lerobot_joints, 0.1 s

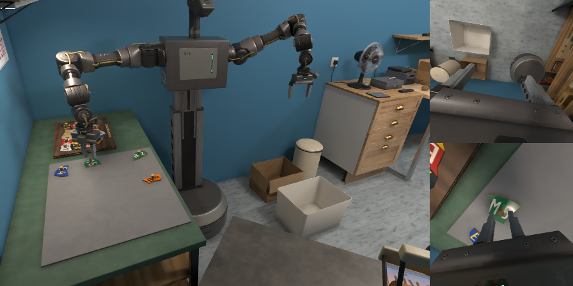R joints 82 82 -102 97 -71 -4 131, 366 -595 55, 0 0 -100, 45 89 0, 30. L joints -13 118 6 120 -69 19 129, 360 522 257, 0 0 -100, 0 -100 0, 110. Torso joints 794. Base. Camera 1589 -471 718, -82 33 -46, 35 93 4
{"right_j1.pos": 81.7, "right_j2.pos": 82.1, "right_j3.pos": -101.6, "right_j4.pos": 97.5, "right_j5.pos": -70.6, "right_j6.pos": -3.6, "right_j7.pos": 131.4, "right_grip.pos": 27, "left_j1.pos": -12.8, "left_j2.pos": 117.6, "left_j3.pos": 6.4, "left_j4.pos": 120.4, "left_j5.pos": -69.2, "left_j6.pos": 19.1, "left_j7.pos": 128.6, "left_grip.pos": 100, "t1.pos": 793.6, "forward.pos": 0.0, "left.pos": 0.0, "turn_left.pos": 0.0}

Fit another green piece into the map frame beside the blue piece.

{"right_j1.pos": 80.3, "right_j2.pos": 81.8, "right_j3.pos": -102.1, "right_j4.pos": 96.8, "right_j5.pos": -68.7, "right_j6.pos": -3.8, "right_j7.pos": 131.0, "right_grip.pos": 27, "left_j1.pos": -12.9, "left_j2.pos": 117.7, "left_j3.pos": 6.4, "left_j4.pos": 120.4, "left_j5.pos": -69.1, "left_j6.pos": 19.1, "left_j7.pos": 128.7, "left_grip.pos": 100, "t1.pos": 793.5, "forward.pos": 0.0, "left.pos": 0.0, "turn_left.pos": 0.0}
